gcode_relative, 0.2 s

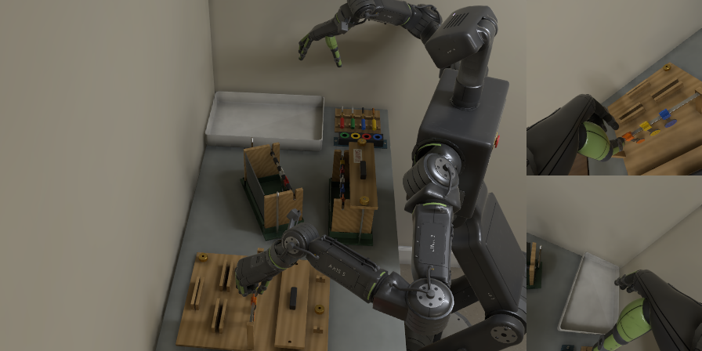R 470 -247 330, 0 0 -100, 100 1 0, 96, tips 15 -12 123, 21 106 124, 4 106 125, -13 107 122, -28 104 102. L 361 488 150, 0 0 -100, -95 -32 0, 6, tips 15 -32 124, 15 -62 126, 7 -44 74, -10 -40 66, -21 -39 60. Base. Camera -61 1376 1390, 30 -68 -67, -92 -40 -1

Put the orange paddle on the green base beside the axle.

T2 G91 G1 X0.5 Y-2.1 Z-0.3 A0.0 B0.0 C0.0 S5.4
